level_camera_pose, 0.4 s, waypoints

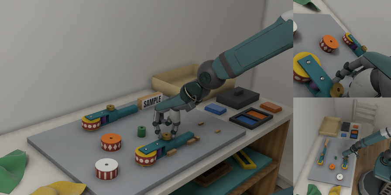R 78 502 903, 0 100 0, -80 0 60, 4, tips 3 33 125, 27 60 125, 6 45 69. Camera 1400, 2 40 92, 100 -4 0
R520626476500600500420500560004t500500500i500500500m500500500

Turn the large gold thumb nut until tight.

R520626476500600500420500560000t515509497i490493497m500500499
